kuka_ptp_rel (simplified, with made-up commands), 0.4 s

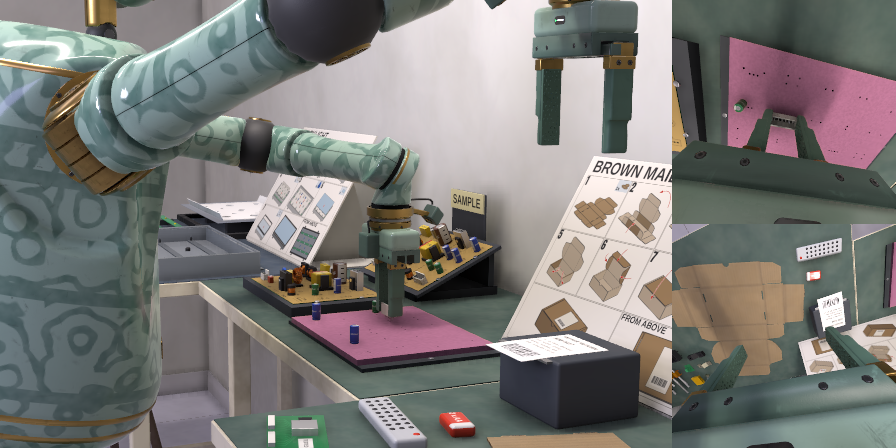R joints 139 58 -109 78 -126 138 147, 508 -425 322, 0 0 -100, 0 100 0, 110. L joints 89 31 -88 95 113 -105 -77, 516 133 38, 0 0 -100, 10 -99 0, 32. Torso joints 265. Base. Camera 26 -1262 374, 28 95 -14, 96 -28 0

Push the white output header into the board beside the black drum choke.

R: PTP_REL {A1 0.03, A2 0.01, A3 0.01, A4 0.07, A5 -0.01, A6 0.02, A7 0.04}
L: PTP_REL {A1 1.23, A2 1.24, A3 -0.62, A4 1.51, A5 1.10, A6 0.03, A7 5.31}
L: GRIP(0.1)
